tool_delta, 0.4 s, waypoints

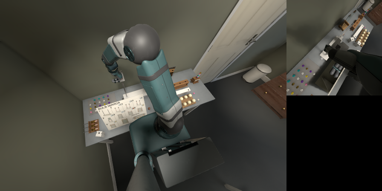R -238 618 455, -59 79 -16, 76 61 24, 0, tips 80 71 76, 20 39 113, 5 40 110. Base. Head -18 62. Camera 1028, 0 88 47, 100 0 0

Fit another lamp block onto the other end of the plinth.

R500503503500500500501t474513497i500498499m500500500 B500500500
